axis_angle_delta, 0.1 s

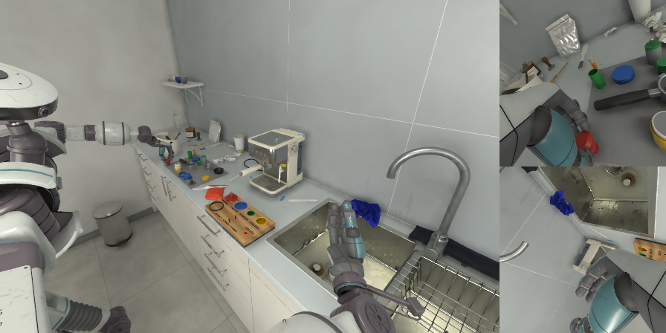R 682 -590 325, 52 48 70, 47 53 -71, 36, tips 21 30 153, 34 86 155, 9 86 155. L 656 699 52, 0 0 -100, -88 -48 0, 28, tips 22 -32 153, 34 -81 155, 9 -81 154. Base. Camera 217 -811 696, 55 71 -45, 77 -63 -5

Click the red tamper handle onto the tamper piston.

right position: 0.0 0.0 0.0; thumb: 0.0 0.0 0.0; middle: 0.0 0.0 0.0
left position: 0.1 -1.2 2.0; rotation: 0.00 0.00 -1.00 1.5; gripper: 1.3; thumb: 0.1 -1.3 -0.3; index: -0.1 0.7 -0.2; middle: 0.0 0.7 -0.3
base: 0.0 0.0 0.0
